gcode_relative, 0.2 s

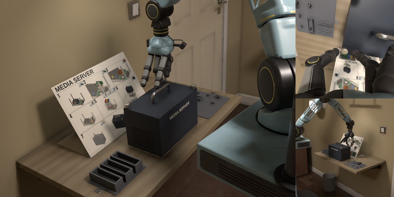R 676 -173 205, 0 0 -100, -32 95 0, 32, tips 0 -29 176, 30 125 157, 0 26 178, -30 123 159. Base. Camera -271 776 796, 66 -59 -46, -70 -71 -8

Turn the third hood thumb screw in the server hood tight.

G91 G1 X-0.3 Y-0.8 Z-2.1 A0.0 B0.0 C0.7 S26.2
M100 (thumb) 0.0 4.8 0.1
M100 (middle) 0.0 -4.1 -0.1
